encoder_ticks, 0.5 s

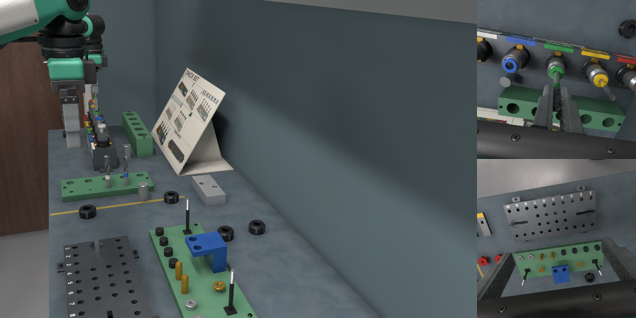R joints 127 77 -109 115 -75 102 -141, 461 -425 334, 0 0 -100, 0 100 0, 110. L joints 107 59 -108 103 -82 85 -139, 576 353 218, 0 0 -100, 2 100 0, 9. Torso joints 698. Base. Camera 436 -1146 568, 39 84 -38, 91 -40 6
3493,2919,813,3358,1192,3209,441,110,3270,2722,816,3215,1115,3012,461,9,698,0,0,2048

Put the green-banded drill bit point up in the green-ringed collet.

3493,2919,813,3358,1192,3209,441,110,3257,2721,813,3216,1105,2999,462,0,698,0,0,2048
